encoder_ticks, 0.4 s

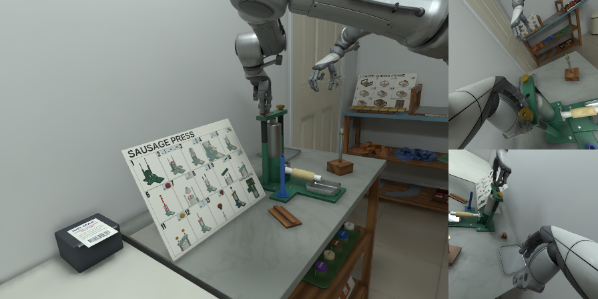R joints 109 91 -112 110 119 -39 -17, 613 -382 1055, 0 0 -100, 71 70 0, 45, tips 14 20 134, 25 81 135, 7 81 135, -11 43 71. L joints 102 56 -96 107 108 -36 -4, 645 60 1031, 1 1 -100, -35 94 1, 24, tips 15 -29 134, 26 -69 135, 7 -69 135, -11 -46 60. Torso joints 693. Base. Camera 108 899 1202, 63 -72 -30, -77 -64 -7
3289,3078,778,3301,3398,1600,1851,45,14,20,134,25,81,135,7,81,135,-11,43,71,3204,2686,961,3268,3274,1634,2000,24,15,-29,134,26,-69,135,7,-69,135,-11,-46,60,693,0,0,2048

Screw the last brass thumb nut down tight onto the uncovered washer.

3289,3079,778,3301,3398,1600,1850,44,14,20,134,26,81,135,7,81,135,-11,43,72,3066,2591,1211,3044,3492,1274,1436,8,15,-43,130,25,-64,133,7,-65,133,-11,-47,60,693,0,0,2048
